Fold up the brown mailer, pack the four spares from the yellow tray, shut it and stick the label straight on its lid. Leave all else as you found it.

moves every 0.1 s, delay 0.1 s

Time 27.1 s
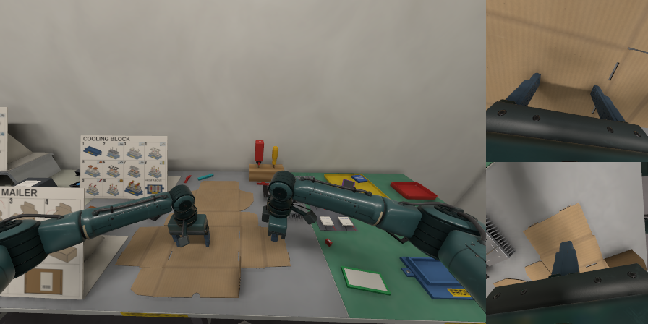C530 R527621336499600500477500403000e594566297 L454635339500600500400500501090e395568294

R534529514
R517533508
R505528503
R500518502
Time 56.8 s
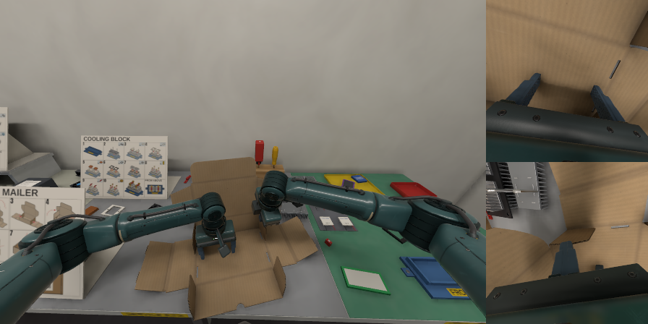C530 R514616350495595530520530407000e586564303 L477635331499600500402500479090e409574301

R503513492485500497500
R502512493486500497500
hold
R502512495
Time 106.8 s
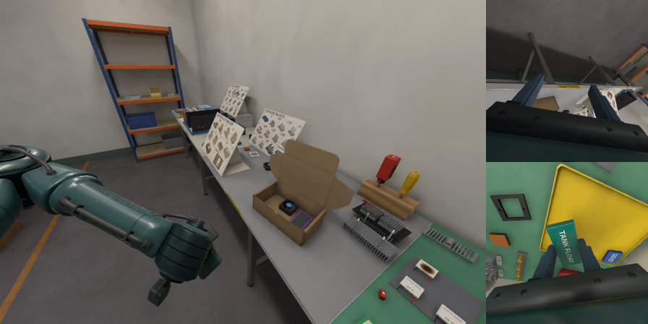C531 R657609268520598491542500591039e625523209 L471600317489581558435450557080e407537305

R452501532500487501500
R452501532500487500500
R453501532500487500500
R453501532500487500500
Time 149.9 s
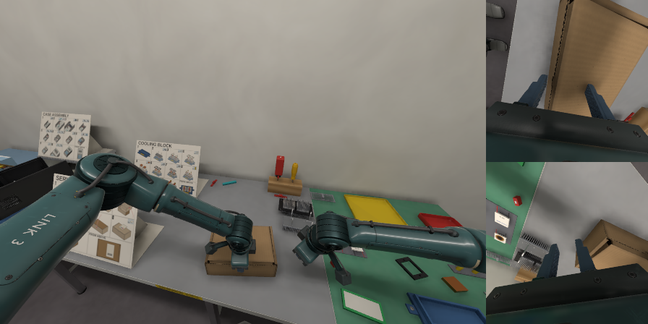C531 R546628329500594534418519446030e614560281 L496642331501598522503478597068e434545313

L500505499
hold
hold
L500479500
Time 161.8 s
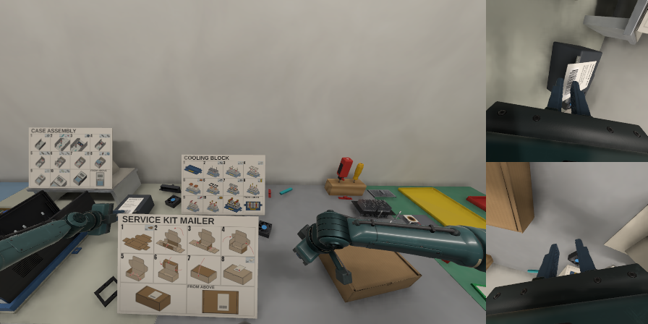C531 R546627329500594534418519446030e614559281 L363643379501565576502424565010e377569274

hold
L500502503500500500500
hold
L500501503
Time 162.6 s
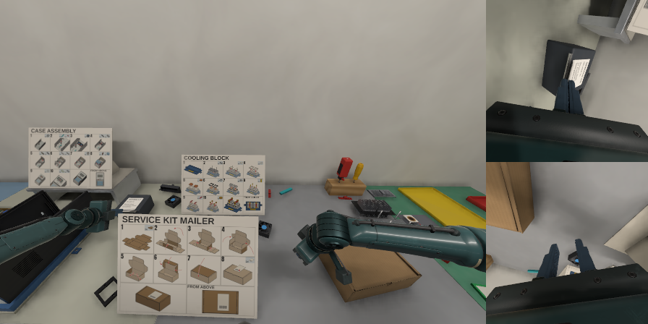C531 R546627329500594534418519446030e614559281 L364636379501564576501424564000e374561272

L507445484
L508447481499500499500
L509450475497500499500
L509452471496500500500
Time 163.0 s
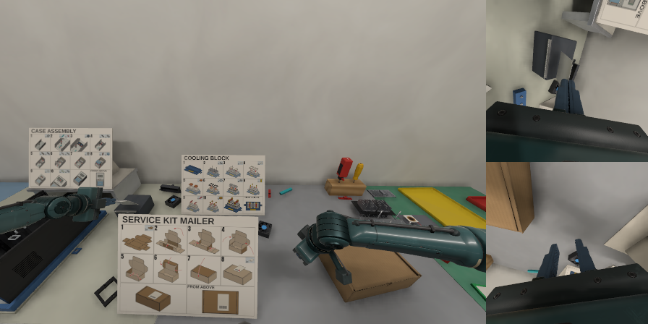C531 R546628329500594534418519446030e614559281 L366613373501565576501424565000e366545260

L509453469495500500500
L509453468495501500500
L509453468495501500500
L509452468495501500500
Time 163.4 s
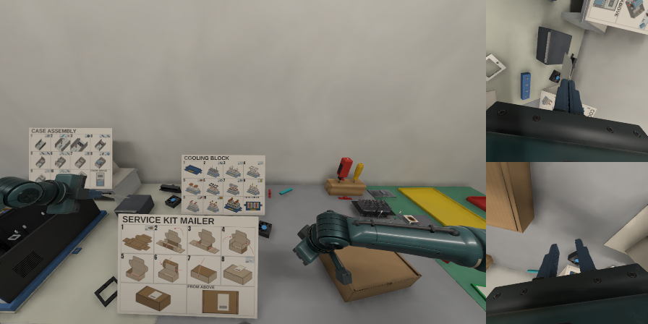C531 R546628329500594534418519446030e614559281 L369597362501569572501428569000e363543248

L509453468495500500500
L508456469496500500500
L505472480
L502489492
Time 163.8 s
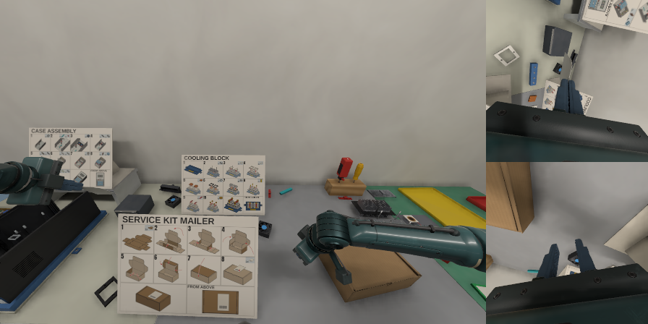C531 R546628329500594534418519446030e614559281 L373578349500573568501432573000e362545237

L501498500499501500500
hold
hold
hold
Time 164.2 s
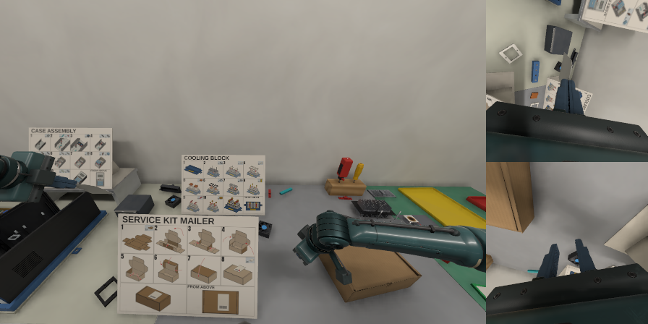C531 R546628329500594534418519446030e614559281 L373575347501574567501433574000e362545236

B500498500
B499495500
B499492500
B499488500
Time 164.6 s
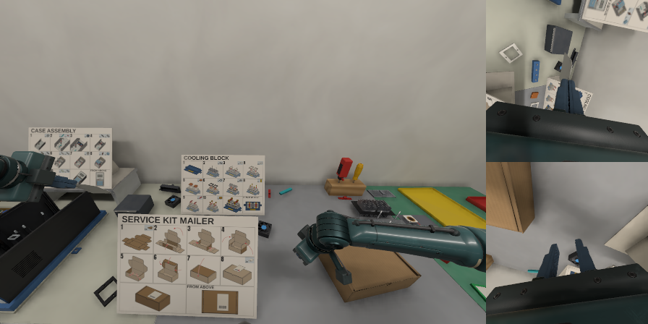C531 R546628329500594534418519446030e614559281 L373575347501574567502433574000e363545236

B499485500
B498481500
B497478500
L500500499 B497475500
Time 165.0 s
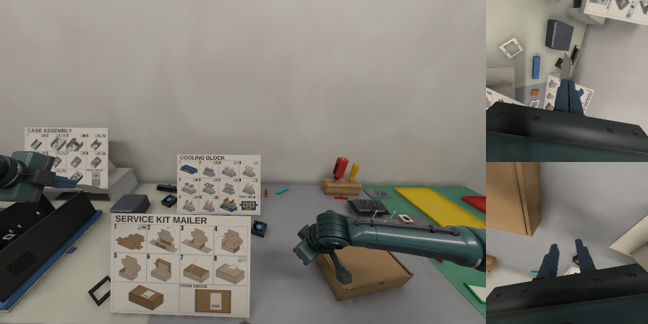C531 R546628329500594534418519446030e614559281 L373575347501574567502433574000e362545236

B497473500
B497471500
B497468500
B497466500
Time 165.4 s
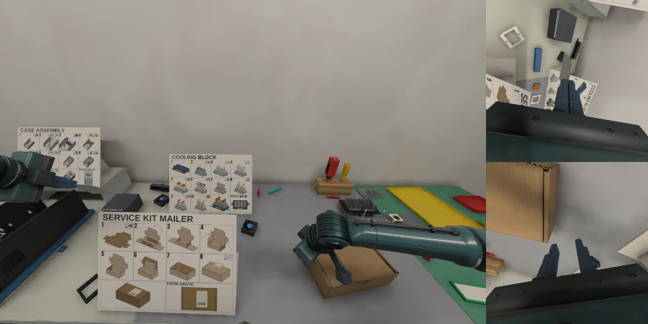C531 R546628329500594534418519446030e614559281 L373575347501574567502433574000e362545236

B496464500
B496463500
B496461500
B496460501
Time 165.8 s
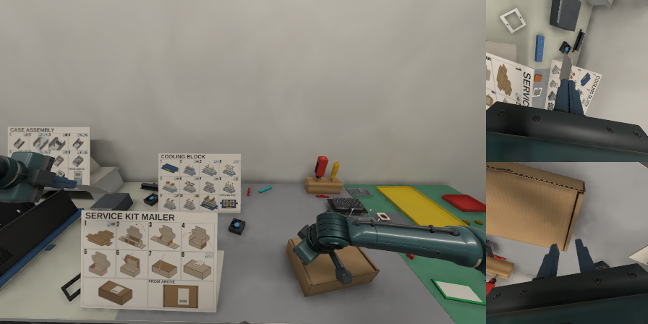C531 R546628329500594534418519446030e614559281 L373575347501574567502433574000e362545236

B496459501
B496459500
B495459500
B495459500
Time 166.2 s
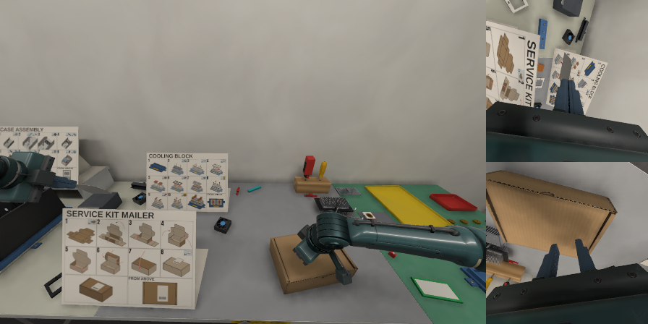C531 R546628329500594534418519446030e616559281 L373575347501574567502433574000e364545236

B496460500
B496461500
B496462500
B496463500
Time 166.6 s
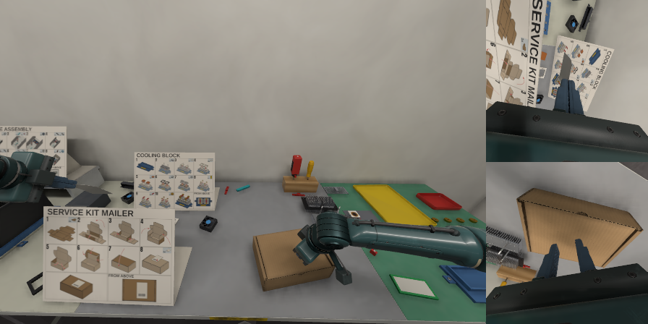C531 R546628329500594534418519446030e614559281 L373575347501574567502433574000e362545236

B496464500
B496467500
B497469500
B497471500
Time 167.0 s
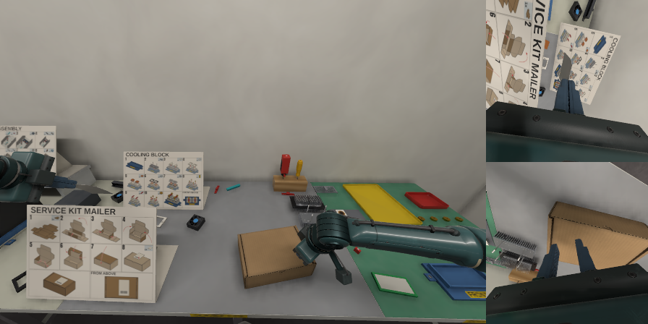C531 R546628329500594534418519446030e614559281 L373575347501574567502433574000e362545236

B497474500
B497477500
B498480500
B499482500
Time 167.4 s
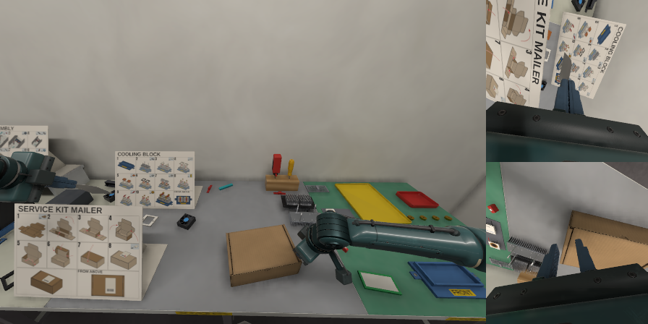C531 R546628329500594534418519446030e613559281 L373575347501574567502433574000e362545236

B499486500
B499490500
B499494500
B499497500
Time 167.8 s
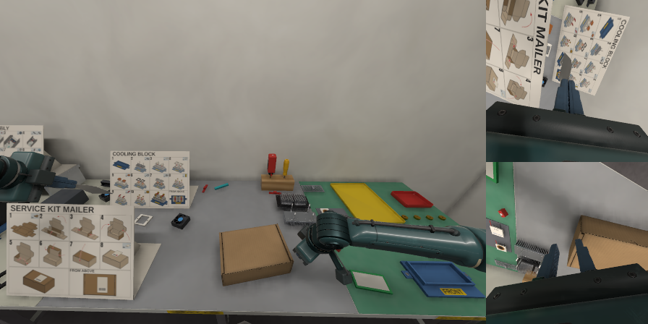C531 R546628329500594534418519446030e614559281 L373575347501574567502433574000e362545236

hold
hold
R493501518494503500490 L523500501500498500500
R486501536487507501500 L545500502499496500500
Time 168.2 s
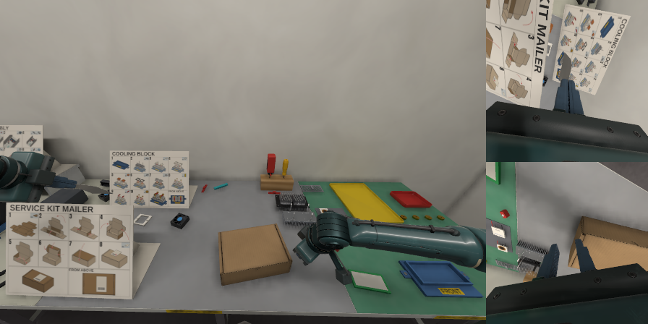C531 R546628329500594534418519446030e614559281 L373575347501574567502433574000e362545236

R482501546484508501500 L558500503499495500500
R482501545484508501500 L558501503499495499500
R481500544484508501500 L557500501499495499500
R482499541485508501500 L556500501499496499500
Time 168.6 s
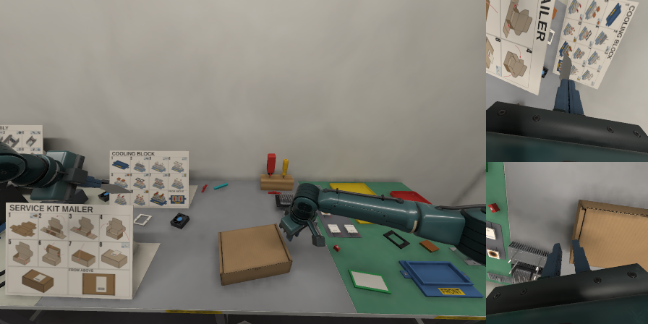C531 R539628345501599514412508452020e600560295 L394575347496575566497434575000e363542244

R488500527491506501500 L557501502499496500500e510486541
L556502501499495499500
L557503498499495499500
L556508496499495499500
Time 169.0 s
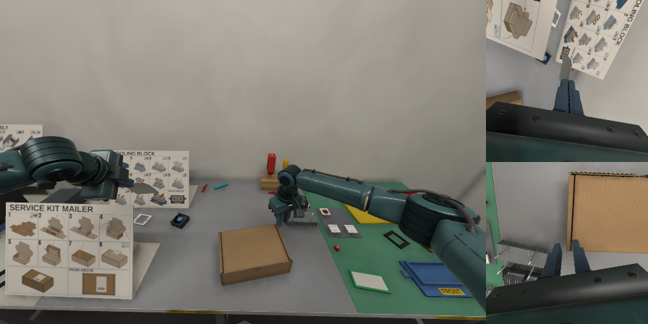C531 R534628356500600500409500459020e586561302 L417575348492576565491435575000e367537260

R500500500500500500500 L555512496501497500500
L554514495504499501500
L554517492506500501500e533496544
R501500500 L552520489506500501500e537499543
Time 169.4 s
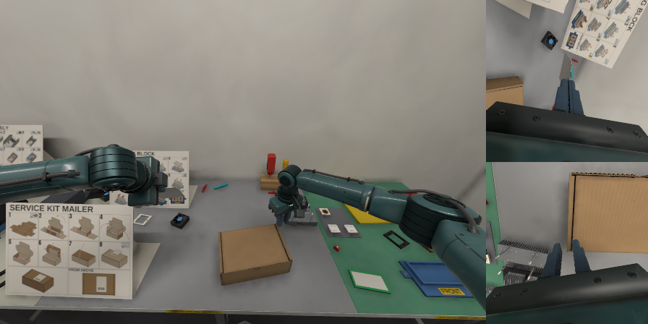C531 R534628356500600500409500459020e586561302 L443580345489574567488432573000e380534284

L550521489506500501500
L550523488506500500500
L550523488506500500500
L550523488506500501500
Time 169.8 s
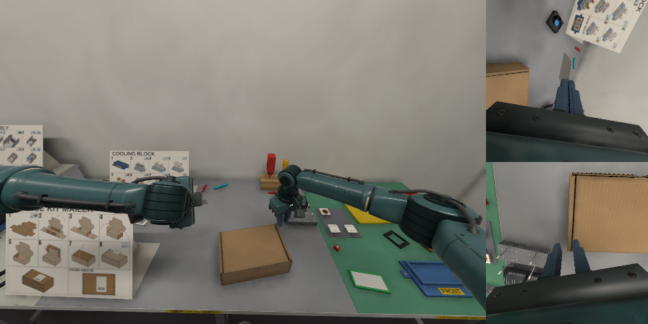C531 R534628356500600500409500459020e586561302 L461588341488568572489427567000e394536297

L549524489506500501500
L550526489506501501500e561520523
L547527491506500501500
L546529493507500501500
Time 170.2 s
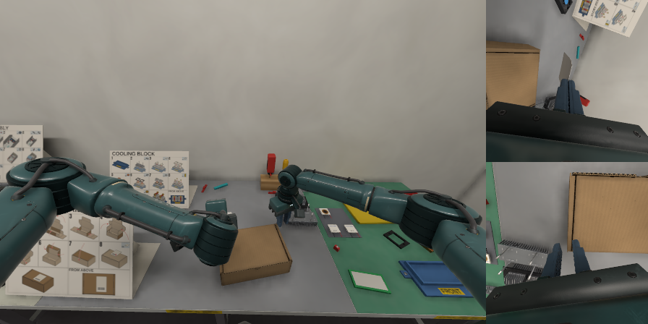C531 R534628356500600500409500459020e586561302 L482598336487561578490421560000e418545310

L544533496508500502500
L542535498510501502500
L540537500511501502500
L536536501510501501500e548528489
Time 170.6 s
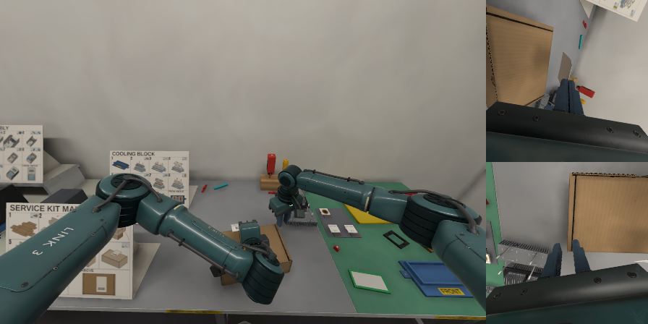C531 R534628356500600500409500459020e586561302 L500611334486551585492414550000e441557312

L523523501506500501500
L509509501
hold
hold
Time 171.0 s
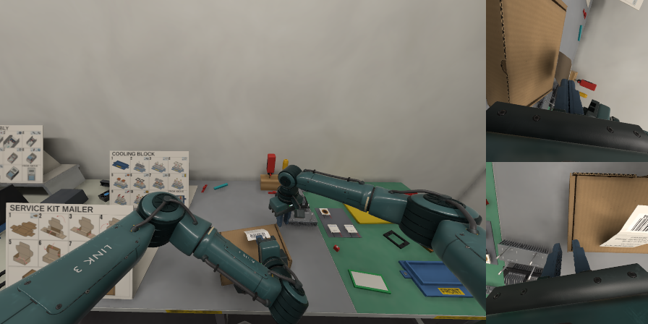C531 R534628356500600500409500459020e586561303 L511621335485542590493409541000e455565308

hold
hold
L498507501
L498514502
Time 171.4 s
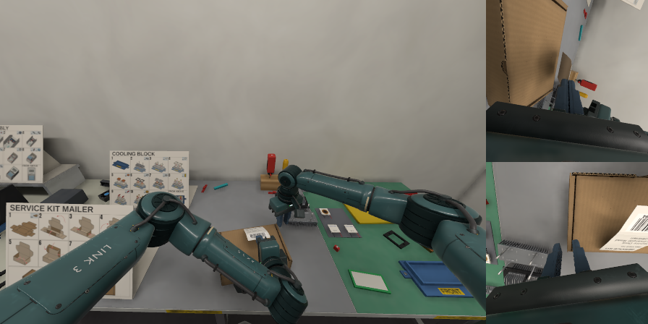C531 R534628356500600500409500459020e586561302 L511621335485542589493409542000e455565308

L498516501
R496501500 L500513499
R478505498 L501514495
R457510496e469506511 L501516492
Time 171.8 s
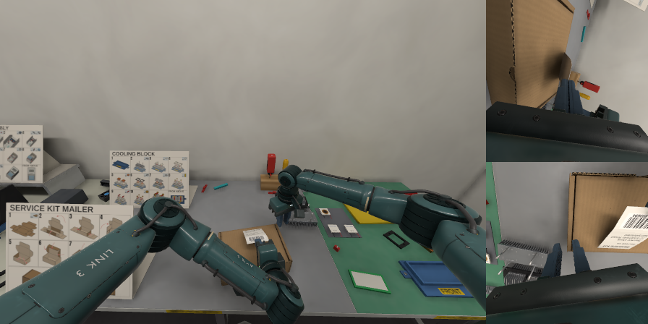C531 R534628356500600500409500459020e586561303 L510627335485542589493409542000e455568307

R445513495e460506512 L501518491
R446515495e458507510 L501519492
R459520495 L501518494
R471523496 L501516496
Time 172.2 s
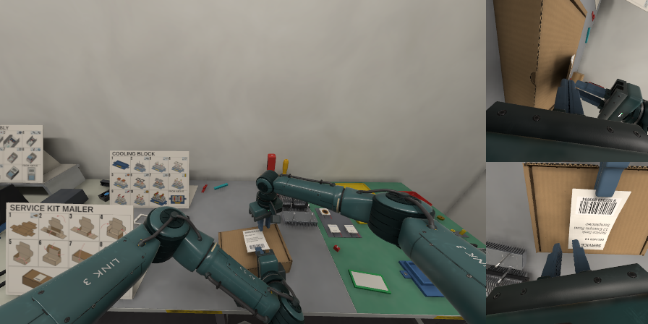C531 R514633354500600500409500459020e571564307 L511634332485542589493409542000e457573305

R485520498 L500510499
R495512499
R500506500
R501505500
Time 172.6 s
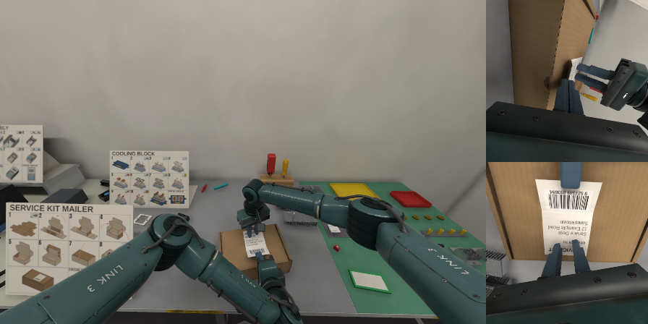C531 R506640353500600500409500459020e563568307 L511638331485542590493409541000e458576304

hold
hold
L500499499500500500512
L501497498
L502495492
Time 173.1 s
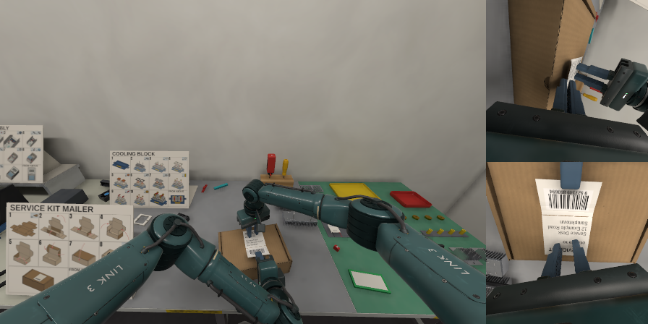C531 R506640354500600500409500459020e563568307 L511638331485542590493409541008e458576304

L501492483499500500540e504496501
L493484476499500500540
R501504500 L482478474498500500539
R501498498 L468481479493500499500
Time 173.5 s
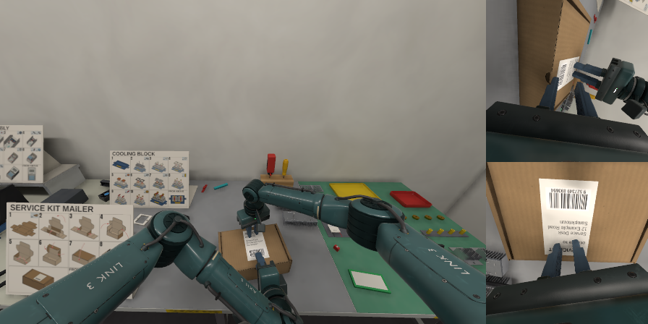C531 R506640354500600500409500459020e563568307 L509633323486543589493410542034e458574305

R502493495 L458487489488499498500
R503493482 L453490496486499497500e446480511
R505499470 L452492498486500497500
R505506475 L451492498486500498500
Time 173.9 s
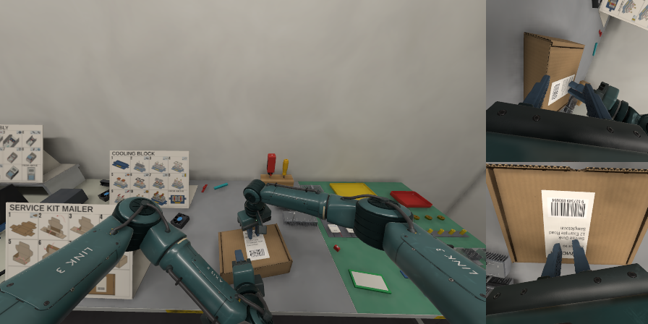C531 R507638348500600500409500459020e567567307 L492627318487558581491418557059e442569309

R502510490 L451493498486499498500
R500508499 L451493499486499498500e437472490
R500503500 L454493499487500498500
R500498498 L471496499492500499500
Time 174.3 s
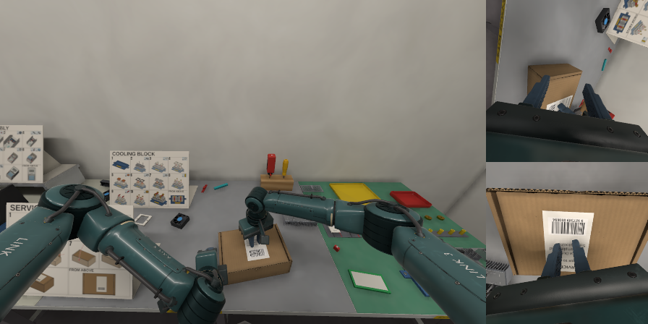C531 R508640344500600500409500459020e571569306 L470624318489575566488433574059e409556306

R501493494
R504493481 L500500500499500500500
R506498469e518498496
R504506474
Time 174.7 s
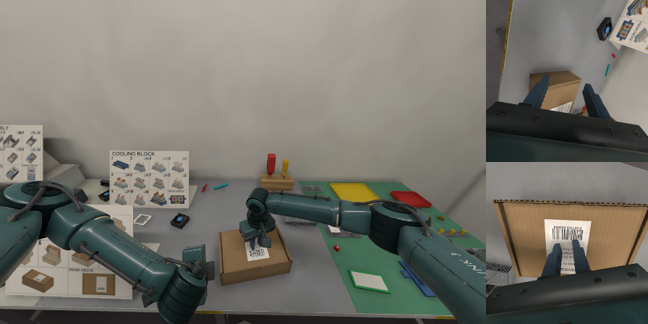C531 R509639339500600500409500459020e573568305 L467623317490577563488436576059e405554304

R501510490
R500509499
hold
R500504500
hold
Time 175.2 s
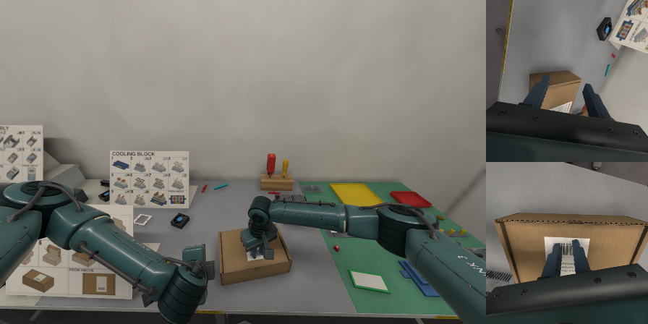C531 R510641334500600500409500459020e577569304 L467623318490577563488436576059e405554304

hold
R503487501500500500540
R507471504
R517464509 L500500500
R528471512
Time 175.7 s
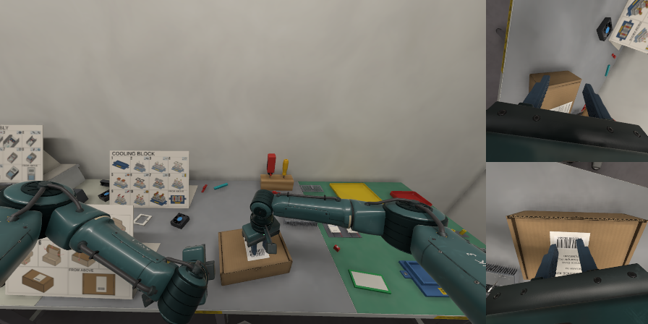C531 R512633335500600501409500459038e579566304 L467623317490577563488436576059e406554304

R534477515499500500500
R536480517
R536480517e521485493
R534482515e519485493
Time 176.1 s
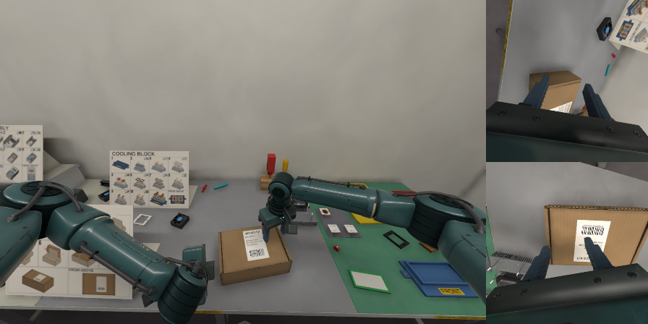C531 R526624341500600500409500459060e588560302 L467624317490577563488436576059e405554304

R523488510
hold
hold
hold
